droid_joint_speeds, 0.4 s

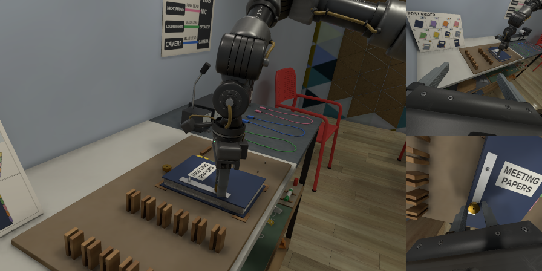R joints 105 15 -127 108 -55 5 -14, 486 -149 61, 0 -1 -100, 23 -97 1, 34. L joints -34 61 71 140 -60 27 -97, 356 377 308, 62 -70 -37, -77 -64 -7, 110. Torso joints 733. Base. Camera 448 435 419, 14 -91 -38, -98 -19 9

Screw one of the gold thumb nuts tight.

[-0.02, 0.02, 0.01, -0.01, -0.01, -0.01, -2.03, 0.69, 0.00, -0.01, -0.01, 0.00, 0.00, -0.01, -0.01, 0.00, 0.004, 0.000, 0.000, 0.000]
